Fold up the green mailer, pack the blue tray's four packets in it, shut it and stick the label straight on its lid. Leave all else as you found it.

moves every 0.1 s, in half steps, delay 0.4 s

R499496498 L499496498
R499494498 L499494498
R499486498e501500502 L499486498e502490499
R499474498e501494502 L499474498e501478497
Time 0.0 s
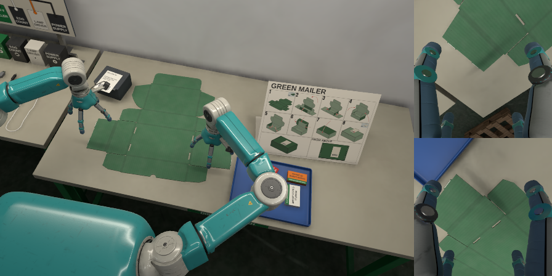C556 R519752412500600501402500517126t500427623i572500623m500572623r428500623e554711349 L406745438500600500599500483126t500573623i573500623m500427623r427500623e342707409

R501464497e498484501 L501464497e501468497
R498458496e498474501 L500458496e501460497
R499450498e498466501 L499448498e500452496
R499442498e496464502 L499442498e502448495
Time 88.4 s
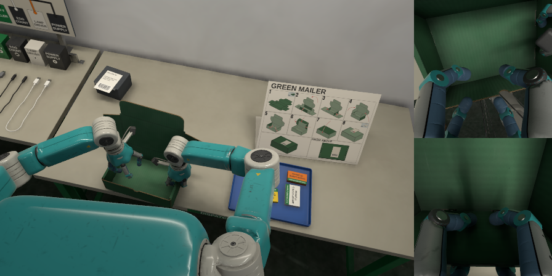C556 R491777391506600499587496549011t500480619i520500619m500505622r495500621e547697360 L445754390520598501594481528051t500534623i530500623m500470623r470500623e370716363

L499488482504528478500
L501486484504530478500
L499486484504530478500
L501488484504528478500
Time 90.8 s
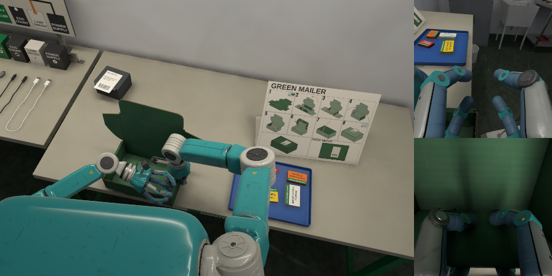C556 R491777393509600498586494551011t500481619i520500619m500505622r495500621e545697360 L482752367591529471502428431042t500528623i528500623m500472623r472500623e377739339

L500530498
L500522498
hold
Lm500491502
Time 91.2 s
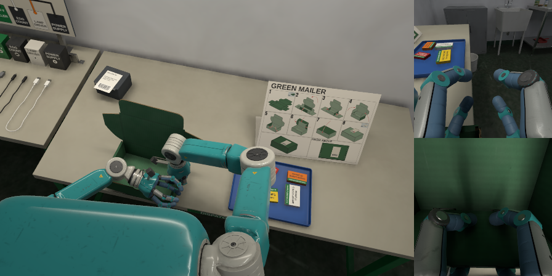C556 R491777393509600498586494551011t500481619i520500619m500505622r495500621e545697360 L487757365592523469493431428042t500528623i528500623m500472623r472500623e383740337

Lm500489503
Rt500509495i485499492m500473479r525500480 Lm500487503
R502500500500500504500t500502499i496500498m500493496r507500496 Lm500486503
R502498500500500506500t500499500i501500500m500501500r499500500 L498516494m500485503
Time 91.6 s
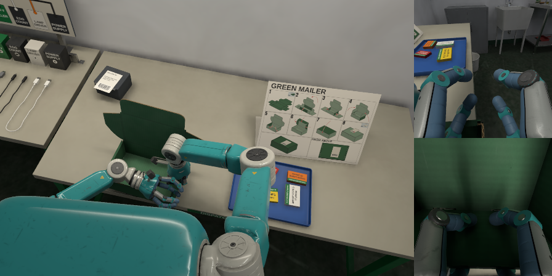C556 R492777392509600498586493551011t500481619i520500619m500505622r495500621e545697360 L487759366592523469492433426035t500528623i528500623m500480621r472500623e384740336

R502496500501500508500t500498500i503500500m500502500r498500500 L498518494m500484502
R502494500503500508500t500497500i504500500m500503499r498500499 Lm500484502
R502492500503500508500t500495501i506500501m500506500r494500500 L498518496m500483502
R502492500502500506500t500486503i511500503m500517500r482500501 Lm500482502
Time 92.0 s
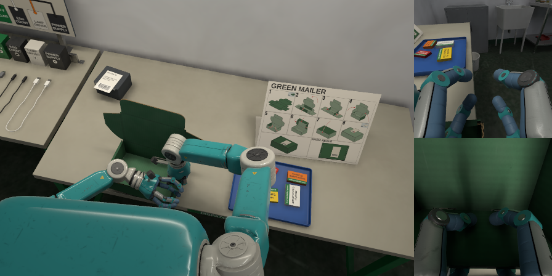C556 R492777392508600498586494551012t500480619i520500620m500505623r495500622e546697360 L487759366592524470493433426036t500528623i528500623m500479622r472500623e384740336

R500494500500500504500t500486503m500522501r478500501 Lm500482502
Rt500491502i505500502 L498512496m500481502
Rt500499501i500500501m500511500 L498496496m500480502
Rt500503501i499500501 L498478498
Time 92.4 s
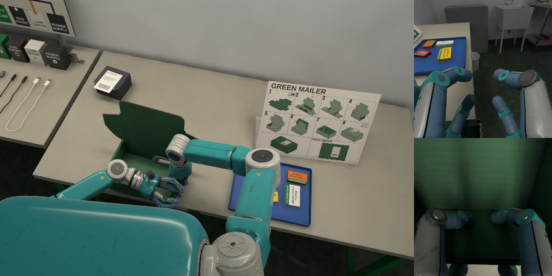C556 R492777392502600500586498551020t500476619i524500620m500509623r491500622e549697359 L487760366592524469493433426038t500528623i528500623m500477623r472500623e384741336

R502498500t500505500 L500462500m500484501
Rt500504500m500501500 L500458500m500498500
Rt500502500 L498472498m500510499
Lm500513499
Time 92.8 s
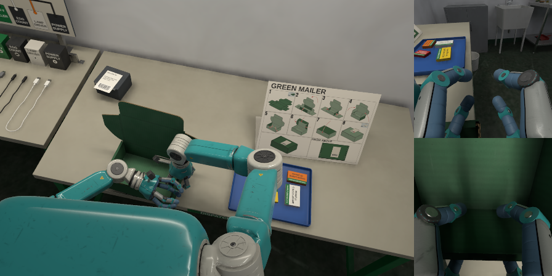C556 R492776392500600500586500551052t500464623i532500623m500530623r470500623e550697359 L487759365592524469493432427046t500528623i528500623m500468624r472500623e383740337

Lm500511499
hold
hold
hold
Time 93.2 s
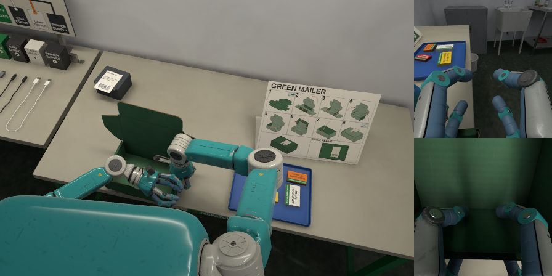C556 R492776393500600500586500551049t500468623i531500623m500531623r469500623e550697359 L487752365592524469493431428051t500528623i528500623m500463624r472500623e382740338

hold
R500498496
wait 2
L464494507503502508500e474496506
L427488517507504518500e443486516
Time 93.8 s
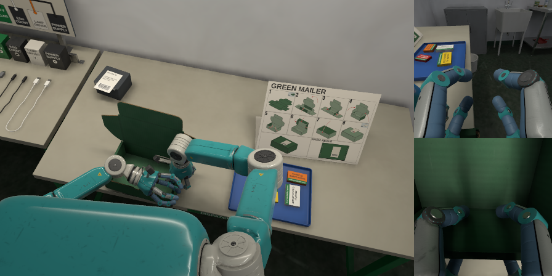C556 R492776393500600500586500551049t500468623i531500623m500531623r469500623e550697359 L487752366592523469493431428043t500528623i528500623m500471624r472500623e382740338

L404482525510504525500e424474525
L400478525510502529500
L402476527512500533500
R500492498 L408474531512498533500
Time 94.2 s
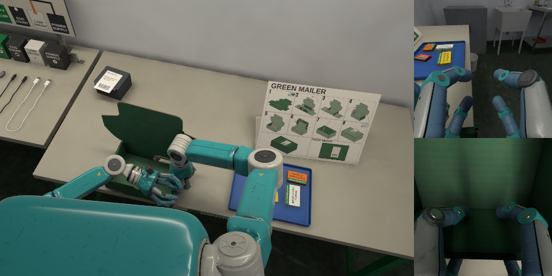C556 R492776392500600500586500551049t500468623i531500623m500531623r469500623e550697359 L485752366591525468494431428043t500528623i528500623m500471624r472500623e380739338

R496466498 L416474536510498533500
R494436500 L427476541511498535500
R494420498 L439476546511496535500
R498418496 L445476548511496535500
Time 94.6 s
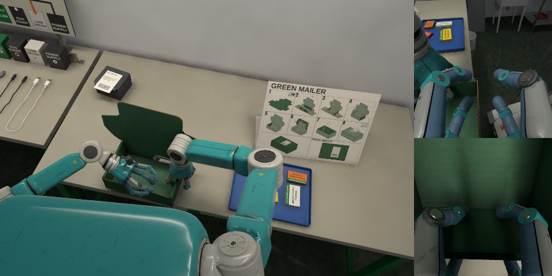C556 R492776392500600500586500551049t500468623i531500623m500531623r469500623e550697359 L463749372583547470507438422043t500528623i528500623m500471624r472500623e363732345

R509420485 L447476550513496535500
R522422470500502500500 L450476552513496537500
R533424458 L452476552511496537500e503448538
R543422451500502500500 L451476550511496535500e506452534
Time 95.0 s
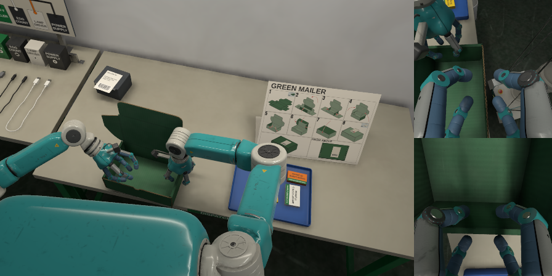C556 R491765392500600500586500551049t500468623i531500623m500531623r469500623e552691360 L447744382569569477524448418043t500528623i528500623m500471624r472500623e353720353

R546422447 L447478548511498535500
R542426449498502500500 L443480548513498537500
R526454468498502500500 L439486542513498537500
R507484487 L437494539511498537500
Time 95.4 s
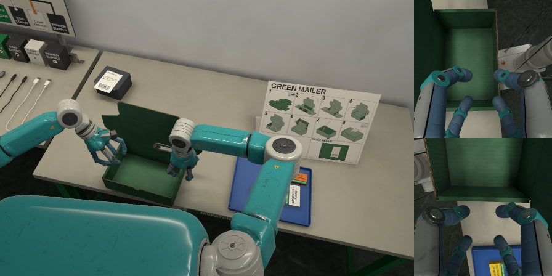C556 R495749387500600501586500550049t500468623i531500623m500531623r469500623e560681359 L435740393548587485538464415043t500528623i528500623m500471624r472500623e352708362

L433498539509500537500
R498498500 L436496535508500533500
L461496519507500520500
L486496505503500508500
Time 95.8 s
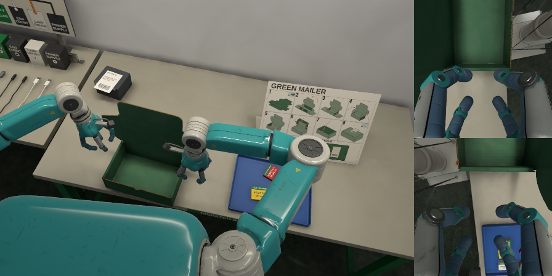C556 R503735377500600500587500549049t500468623i531500623m500531623r469500623e570672353 L423737404523597494547483413043t500528623i528500623m500471624r472500623e352697367

hold
L502498498
hold
hold
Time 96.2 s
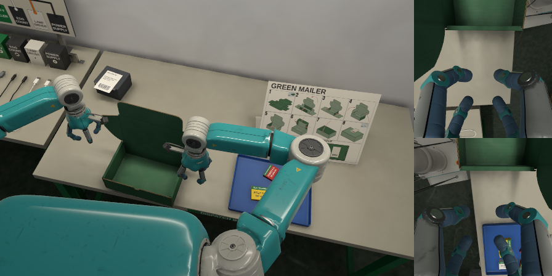C556 R503735377500600500587500549049t500468623i531500623m500531623r469500623e570672353 L410736411501600500549499413043t500528623i528500623m500471624r472500623e351691369

Rt500498501i504500501m500503501r496500501
Rt500488503i515500502m500512503r484500503
Rt500474503i540500500m500527503r460500500
Rt500467501i550500492m500535500r450500492
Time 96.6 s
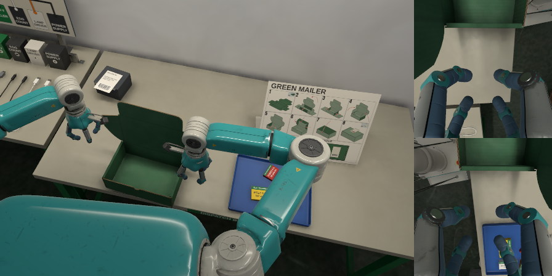C556 R503735377500600500587500549049t500468623i531500623m500531623r469500623e570672353 L410737411500600500549500413043t500528623i528500623m500471624r472500623e352691370

Rt500472498i546500486m500531497r455500486
Rt500484497i531500484r469500485
Rt500492497r484500490
Ri509500493r491500493
hold
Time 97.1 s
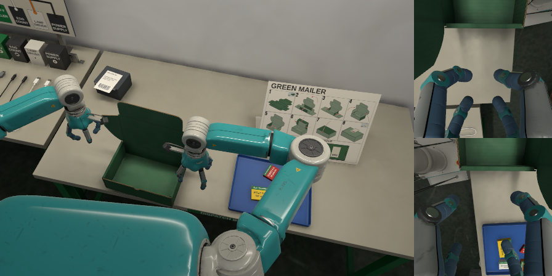C556 R503735377500600500587500549095t500445627i564500625m500554627r436500625e570672353 L410737411500600500549500413043t500528623i528500623m500471624r472500623e352691370

R500502498t500499500 L500502498
R500514498e500524500 L500514498e496502502
R500530498e500550498 L500530498e492508505
R500544498e500564498 L500544498e494520504
